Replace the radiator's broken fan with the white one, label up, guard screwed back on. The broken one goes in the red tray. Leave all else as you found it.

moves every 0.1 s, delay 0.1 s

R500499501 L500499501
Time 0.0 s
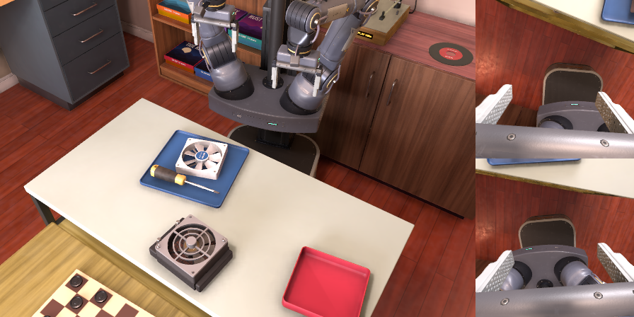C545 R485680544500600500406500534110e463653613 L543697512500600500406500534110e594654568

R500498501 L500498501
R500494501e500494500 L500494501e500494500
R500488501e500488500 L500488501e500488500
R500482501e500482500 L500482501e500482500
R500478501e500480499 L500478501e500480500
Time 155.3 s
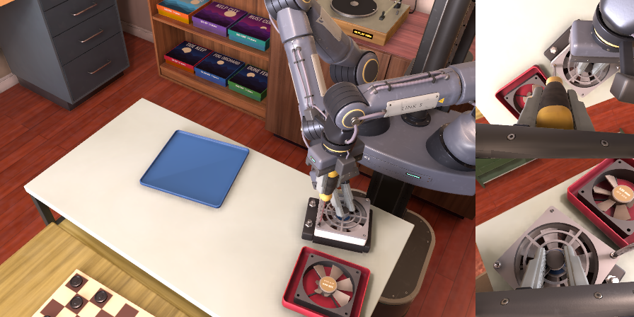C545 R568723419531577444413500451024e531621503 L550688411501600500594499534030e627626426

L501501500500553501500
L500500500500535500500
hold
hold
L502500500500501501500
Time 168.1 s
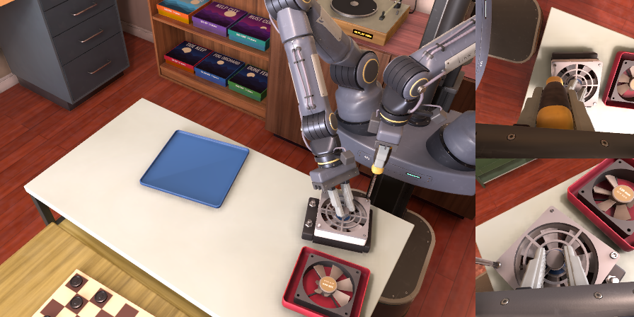C545 R568723419531577444413500451024e531622503 L584688431500600499455499411030e651602461

L502503501500559500500
L502503500501559500500
L502503500501559500500
L502503501500559500500
L502503501500560500500
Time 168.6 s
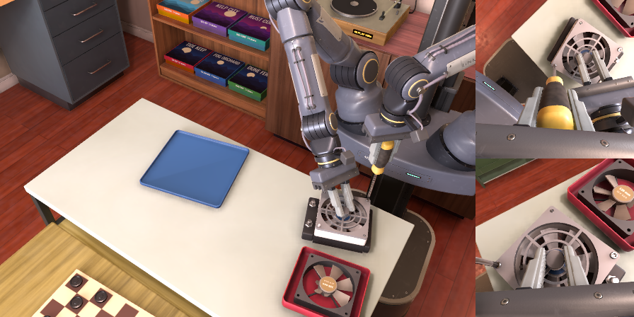C545 R568723419531577444413500451024e531622503 L584688431500600500400500492030e654602453

L502503501500558500500
L502503500500559500500
L502503500500558500500
L502503500500558500500
L502503500500559500500
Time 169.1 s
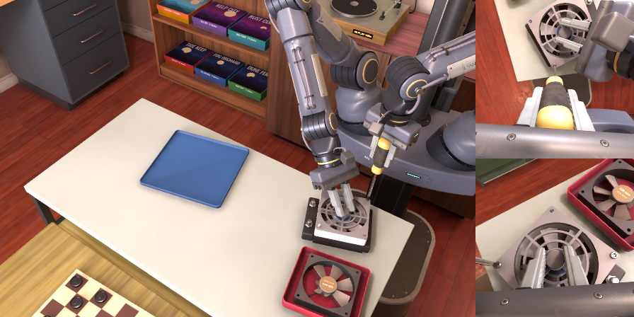C545 R568723419531577444413500451024e531622503 L584688431500600500442500582030e657603446

L501503500500558500500
L501503500500558500500
L501503500500559500500
L502503500500559501500
L502503500500558501500
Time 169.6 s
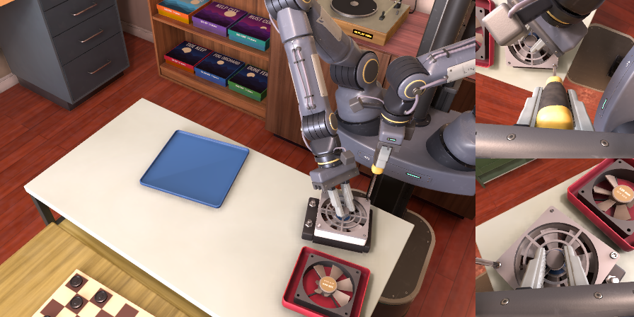C545 R568723419531577444413500451024e531622503 L584688431500600499540500591030e658605440

L501503500500559500500
L501503500500558500500
L501503500500559500500e500504490
L501503501500559500500
L501502500500554500500
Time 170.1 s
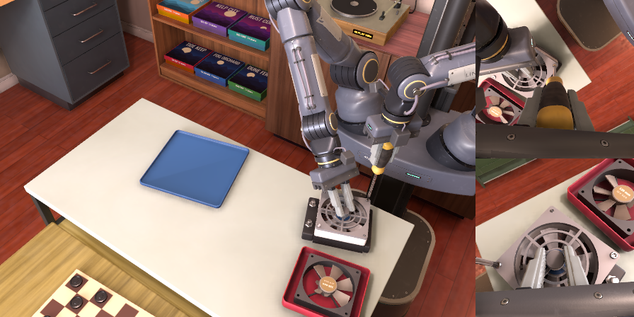C545 R568723419531577444413500451024e531622503 L584688430500600499599500513030e660607435

L501501499501535500500
L501501500501515500500
hold
L501501501
L501501501500500500500
